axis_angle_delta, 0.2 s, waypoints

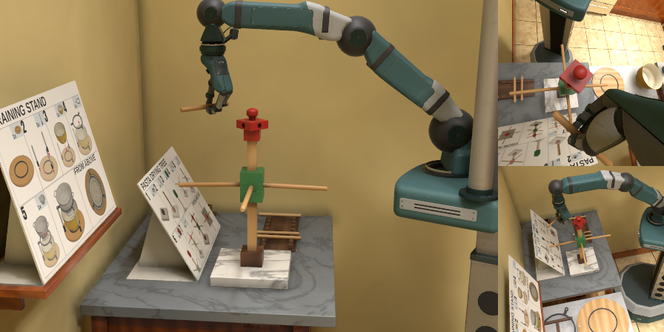R 606 276 452, 56 -23 -80, -74 31 -60, 7, tips 16 35 124, 21 57 125, 4 58 125. Base. Camera -419 1698 754, 52 -81 -26, -84 -54 0

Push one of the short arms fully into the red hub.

position: -3.5 4.9 -0.5; rotation: 0.00 0.00 1.00 4.0; gripper: 0.0; thumb: 0.1 1.1 -0.3; index: 0.0 -0.8 -0.3; middle: 0.0 -0.4 -0.2
base: 0.0 0.0 0.0
